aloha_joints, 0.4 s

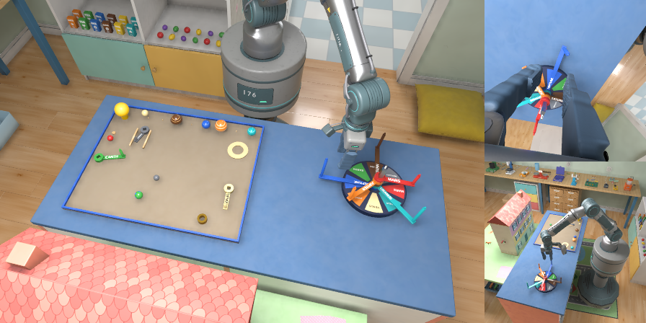R joints -34 36 89 4 60 -65, 506 333 168, -10 0 -100, -99 -12 10, 40. Torso joints 120. Base. Camera 1154 190 1009, -54 -14 -83, -22 97 -1
[-0.588, 0.622, 1.552, 0.062, 1.050, -1.132, 0.44, 0.120, 0.000, 0.000, 0.000]

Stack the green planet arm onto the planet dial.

[-0.417, 0.546, 1.724, 0.050, 0.961, -1.277, 0.44, 0.120, 0.000, 0.000, 0.000]
